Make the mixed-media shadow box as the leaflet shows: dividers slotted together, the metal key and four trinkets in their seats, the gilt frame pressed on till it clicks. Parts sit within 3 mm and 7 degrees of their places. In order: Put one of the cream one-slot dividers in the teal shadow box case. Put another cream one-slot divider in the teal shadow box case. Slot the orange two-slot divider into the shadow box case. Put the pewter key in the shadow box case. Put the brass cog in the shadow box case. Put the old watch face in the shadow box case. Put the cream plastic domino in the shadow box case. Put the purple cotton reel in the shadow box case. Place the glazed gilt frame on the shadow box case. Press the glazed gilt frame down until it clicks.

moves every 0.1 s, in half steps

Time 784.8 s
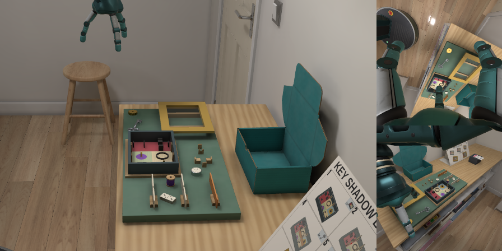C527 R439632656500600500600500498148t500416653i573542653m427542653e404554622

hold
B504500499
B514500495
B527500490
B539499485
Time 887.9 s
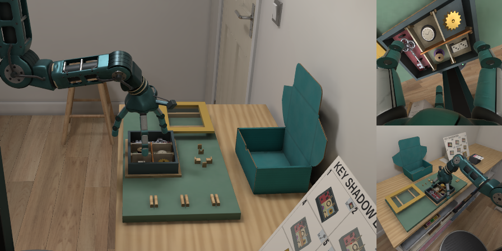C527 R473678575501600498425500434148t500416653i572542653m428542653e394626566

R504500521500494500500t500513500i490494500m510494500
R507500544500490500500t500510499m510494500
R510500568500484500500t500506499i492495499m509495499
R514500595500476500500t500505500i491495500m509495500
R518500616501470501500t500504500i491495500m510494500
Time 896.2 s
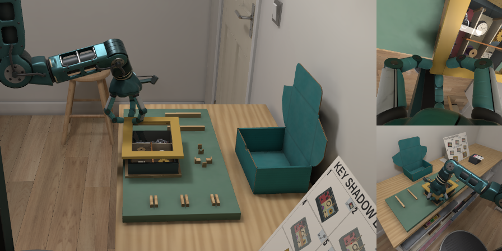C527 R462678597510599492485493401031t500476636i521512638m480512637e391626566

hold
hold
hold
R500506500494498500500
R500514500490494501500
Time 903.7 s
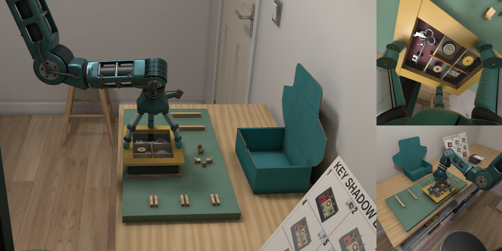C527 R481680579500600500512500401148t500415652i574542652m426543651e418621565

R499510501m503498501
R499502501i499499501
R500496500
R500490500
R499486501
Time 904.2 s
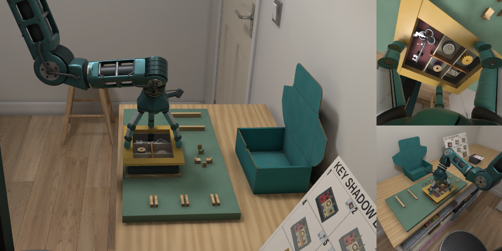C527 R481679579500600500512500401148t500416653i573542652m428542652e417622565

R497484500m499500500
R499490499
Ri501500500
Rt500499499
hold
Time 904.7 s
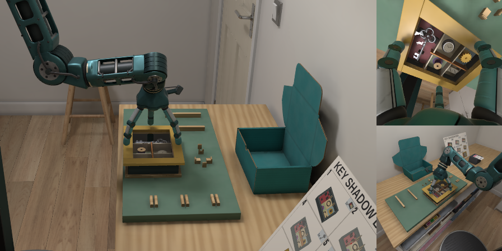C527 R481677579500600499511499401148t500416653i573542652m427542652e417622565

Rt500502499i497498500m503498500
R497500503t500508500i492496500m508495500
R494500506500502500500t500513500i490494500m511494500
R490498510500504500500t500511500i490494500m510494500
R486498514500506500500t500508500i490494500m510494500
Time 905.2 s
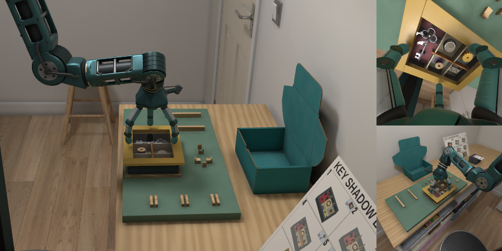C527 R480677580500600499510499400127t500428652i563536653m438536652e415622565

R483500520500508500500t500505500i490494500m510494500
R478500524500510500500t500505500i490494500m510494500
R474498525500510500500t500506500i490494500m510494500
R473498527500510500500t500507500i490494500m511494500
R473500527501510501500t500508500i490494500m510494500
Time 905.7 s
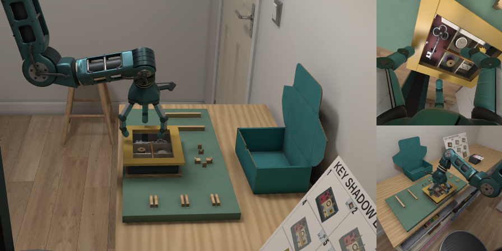C527 R473676586500600499501499400098t500437652i548528653m453527652e408624567

R473502527503512500500t500509500i490494499m510494497
R474502528501512499500t500509500i490494494m510494492
R473504527500510500500t500509500i490494489m510494489
R474506525500510500500t500509500i489494485m511494487
R476506524500510500500t500512494i492495489m504498493
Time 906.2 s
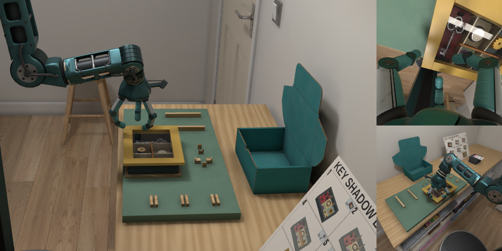C527 R466677593500600499491499400063t500451653i531518642m470517641e399625567

R479506521500508500500t500512491i496498494m503498495
R486506517500506500500t500511487i498499498m502499498
R490504510500504500500t500510491i498499499m501499498
R494502506t500508499i494496497m506497497
Rt500496504i500500501m501500500
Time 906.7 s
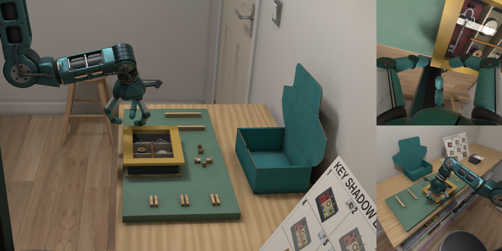C527 R462678597500600499486499401044t500469640i525514636m474515636e395626567

R499500501t500499500i501501501
Rt500502495i501501501m500500501
Rt500507495i494496497m507496497
R500502500t500501497i501500500m499500500
R500514500t500500498
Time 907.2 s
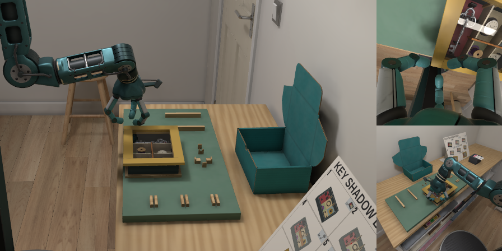C527 R462679597500600499486499401037t500471638i522513635m478513635e395626567

R500524500
R500524500
R500520500
R500516500
R500510500
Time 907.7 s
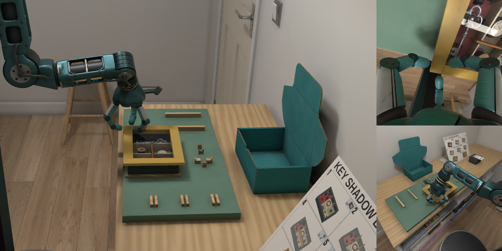C527 R462684597500600499486499401043t500470636i526515636m474515636e395626567

R500506500
hold
hold
Rt500504500i498499500m502499500
Rt500506500i496498500m504498500
hold
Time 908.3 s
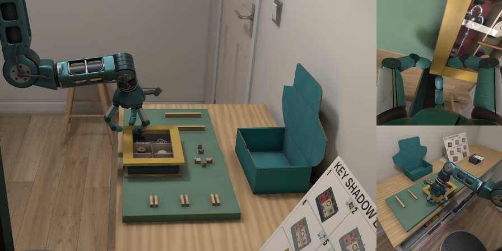C527 R462685597500600499486499401039t500473636i525514636m476514636e395626567

Rt500504500i496498500m504498500
Rt500498500i496498500m504498500
Rm504498500
Ri499499501m499500500
Rt500503498i496498498m504498497
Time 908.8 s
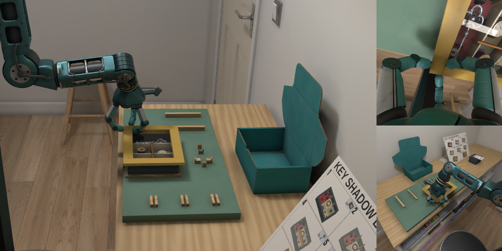C527 R462685597500600499486499401034t500473636i521512636m478512637e395626567

Rt500508497i492495495m509495495
R500500500t500510495i488493492m512493492
Rt500507497i490494494m511494494
Rt500506498i491495495m509495495
Rt500505498i492495495
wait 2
R500498500
R500496500
R500494500t500506497
R500494500i490494493m511494493
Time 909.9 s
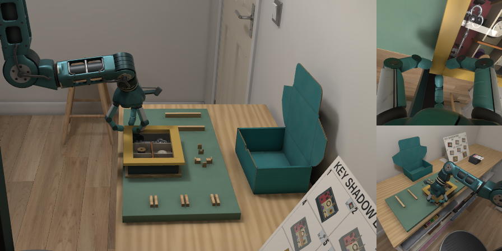C527 R462685597500600499486499401032t500475636i521512636m479512636e395626567

R500494500t500507496i489494493m512493493
Rt500508496i488493492m512493492
hold
hold
R500500500
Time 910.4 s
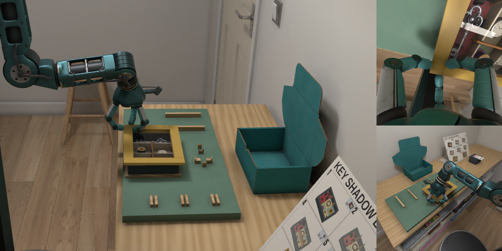C527 R462684597500600499486499401032t500475636i521512637m479512636e395626567

R500504500
R500504500
R500502500
hold
Rt500506496i490495493m511494493
Rt500505497i492496495m509496495
hold
Rt500504498i494497496m507497496
Rt500501499i498499499m502499499
Rt500499500i501500500m499500500
Rt500498500i501501500m499501500
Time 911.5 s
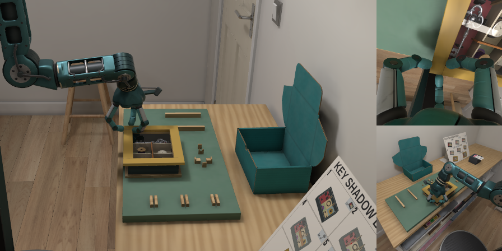C527 R462685597500600499486499401034t500474636i521512637m478513637e395626567

Rt500498500i502501500m498501500
Rt500497500i503502500m497502500
Rt500495500i506503500m495503500
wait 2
Rt500499501
hold
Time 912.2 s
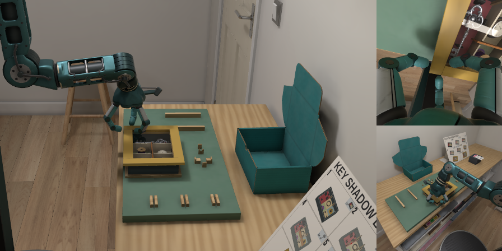C527 R462685597500600499486499401046t500469636i527516637m473516637e395626567

R500494500
R500488500
R500480500
R499470499
R490452496
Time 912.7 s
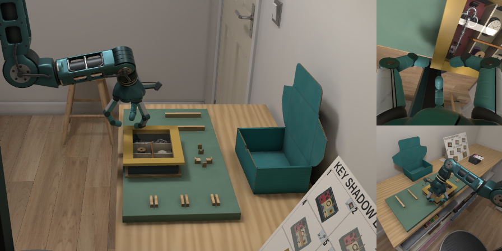C527 R462679597500600499486499401046t500469637i527516637m473516637e395626567

R480440491
R477440491
R480444491
R485452493
R486460494
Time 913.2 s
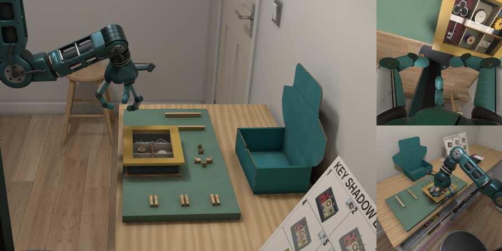C527 R457664595500600499486499401046t500469637i527516637m473516637e392626566

R489470497
R493478498
R496488499
hold
hold
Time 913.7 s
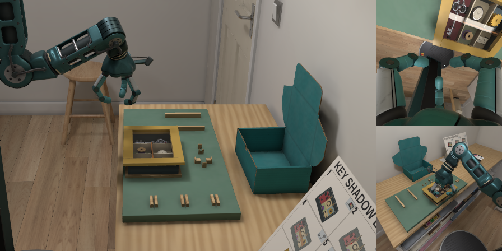C527 R455660594500600499486499401046t500469637i527516637m473516637e392626566

hold
hold
hold
hold
hold
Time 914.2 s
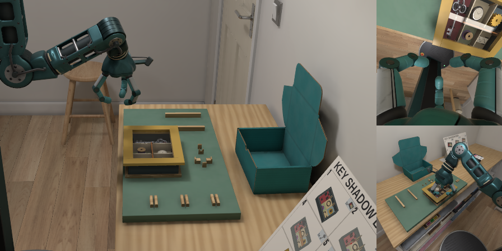C527 R455660594500600499486499401046t500469637i527516637m473516637e392626566

done
